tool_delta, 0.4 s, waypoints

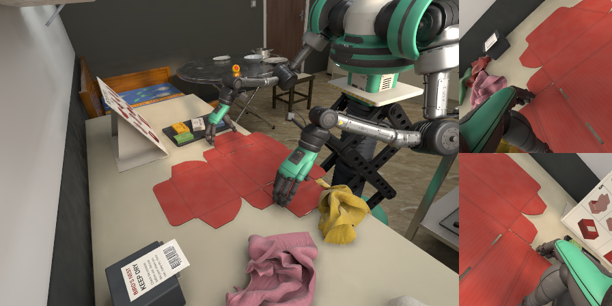R -66 474 875, 14 99 9, -85 16 -51, 96, tips 15 -12 123, 21 106 124, 4 105 125, -13 107 122, -28 104 102. L 144 474 527, 14 99 8, 85 -16 51, 96, tips 15 12 123, 22 -107 124, 4 -106 126, -13 -107 122, -28 -104 102. Base. Camera 1298, -4 54 84, 100 8 0

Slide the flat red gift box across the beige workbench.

R501500506493500500500t500500500i500500500m500499501r500500500 L486508465501499513494t500491502i499511502m500500499r500513500l500510504
